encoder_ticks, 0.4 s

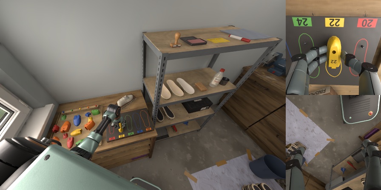R joints -45 8 132 0 -86 -76, 182 -280 937, 1 -10 -100, 15 98 -10, 126, tips 0 -75 146, 12 74 147, -12 74 147. L joints 3 17 85 18 -88 -58, 436 347 893, 1 -1 -100, -55 83 -1, 26, tips 0 23 145, 12 -20 146, -12 -20 147. Torso joints 917. Base. Camera 127 29 1680, 65 24 -72, 35 -94 0
1536,2143,3544,2050,1067,1189,126,0,-75,146,12,74,147,-12,74,147,2086,2244,3020,2250,1044,1389,26,0,23,145,12,-20,146,-12,-20,147,917,0,0,2048

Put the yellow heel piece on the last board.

1536,2143,3544,2050,1067,1189,126,0,-75,146,12,74,147,-12,74,147,2088,2241,3008,2247,1054,1386,28,0,24,145,12,-22,147,-12,-22,147,917,0,0,2048
